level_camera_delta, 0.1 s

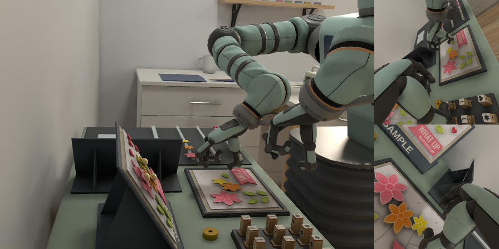R 81 313 803, -6 100 -2, -97 -6 -22, 28, tips 13 11 91, 13 67 91, 5 37 62. L 170 218 594, 0 100 0, 61 0 -80, 25, tips 13 -13 91, 13 -65 92, 6 -36 63. Base. Camera 1152, 1 26 97, 100 -5 0

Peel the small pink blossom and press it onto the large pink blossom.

R490499555501493498499t500501500i500500500m500500500 L500500501500500500501t500500500i500500500m500500500 B500500500
